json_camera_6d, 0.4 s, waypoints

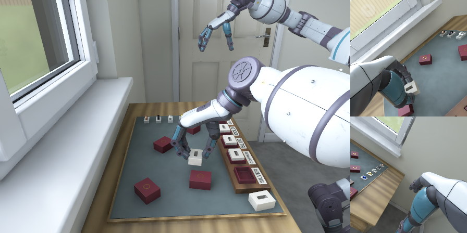R 203 -336 1108, 1 90 44, -100 3 -4, 119, tips 21 -14 152, 30 130 154, 6 130 155. L 59 99 642, -1 90 43, 99 8 -13, 32, tips 21 -32 153, 34 -83 155, 9 -84 154. Base. Camera 452, -1 -90 -44
{"right": {"position": [0.203, -0.336, 1.108], "rotation": [0.048, 0.437, -0.898, -0.999, 0.034, -0.037], "gripper": 0.119, "thumb": [0.021, -0.014, 0.152], "index": [0.030, 0.130, 0.154], "middle": [0.006, 0.130, 0.155]}, "left": {"position": [0.059, 0.099, 0.642], "rotation": [0.148, -0.424, 0.893, 0.989, 0.077, -0.128], "gripper": 0.032, "thumb": [0.021, -0.032, 0.153], "index": [0.034, -0.083, 0.155], "middle": [0.009, -0.084, 0.154]}, "base": [0.000, 0.000, 0.000]}

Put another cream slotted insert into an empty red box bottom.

{"right": {"position": [0.203, -0.336, 1.107], "rotation": [0.048, 0.438, -0.897, -0.999, 0.034, -0.037], "gripper": 0.119, "thumb": [0.021, -0.014, 0.152], "index": [0.030, 0.130, 0.154], "middle": [0.006, 0.130, 0.155]}, "left": {"position": [0.139, 0.102, 0.610], "rotation": [0.022, -0.390, 0.920, 0.998, 0.056, 0.000], "gripper": 0.017, "thumb": [0.022, -0.047, 0.149], "index": [0.033, -0.074, 0.152], "middle": [0.009, -0.077, 0.152]}, "base": [0.001, 0.000, 0.000]}
